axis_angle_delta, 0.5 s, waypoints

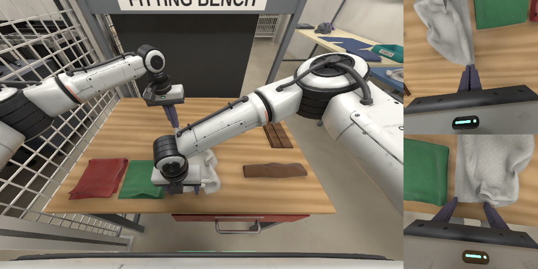R 315 64 880, 4 -2 -100, 1 -100 2, 80. L 557 111 976, 3 -11 -99, 0 99 -11, 2. Base. Head 0 49. Camera 148 0 1375, 66 0 -75, 0 -100 0

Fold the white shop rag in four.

right position: 0.7 2.6 0.2; rotation: 0.09 1.00 0.00 8.5; gripper: 3.2
left position: 0.0 0.0 0.0; rotation: -0.36 -0.93 -0.07 0.5; gripper: 0.2
base: 0.0 0.0 0.0
head: 0.0 -0.1
